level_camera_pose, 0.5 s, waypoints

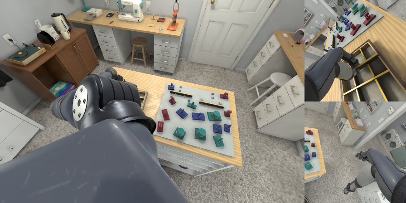R 447 238 37, 0 100 0, 88 0 47, 96, tips 15 -12 123, 21 106 124, 4 106 125, -13 107 122, -28 104 102. L -133 667 504, 4 100 2, -98 4 21, 0, tips 14 -39 124, 24 -55 125, 6 -55 125, -10 -42 59, -21 -41 54. Base. Head 62 54. Camera 1574, 0 81 58, 100 0 0
R612559259500600500588500547096t500500500i500500500m500500500r500500500l500500500 L467667376504600502402504521000t500500500i500500500m500500500r500500500l500500500 B500500500 E500500

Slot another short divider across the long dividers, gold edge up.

R612560259 L467668376504600502402504521000t502493499i499503499m499503498r500501501
